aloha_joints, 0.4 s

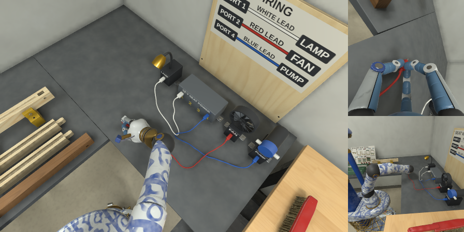R joints 35 31 63 103 35 50 -36, 469 299 43, -7 82 -56, 83 36 42, 4, tips 0 -12 145, 2 2 140, -11 9 145. Torso joints 292. Base. Camera 340 -65 826, 34 29 -90, 71 -70 4
[0.609, 0.541, 1.094, 1.791, 0.604, 0.872, -0.620, 0.03, 0.000, -0.012, 0.145, 0.002, 0.002, 0.140, -0.011, 0.009, 0.145, 0.292, 0.000, 0.000, 0.000]

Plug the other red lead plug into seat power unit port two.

[0.786, 0.340, 1.169, 1.882, 0.832, 0.688, -0.538, 0.10, 0.000, 0.010, 0.131, -0.011, -0.006, 0.129, 0.013, -0.014, 0.122, 0.292, 0.000, 0.000, 0.000]
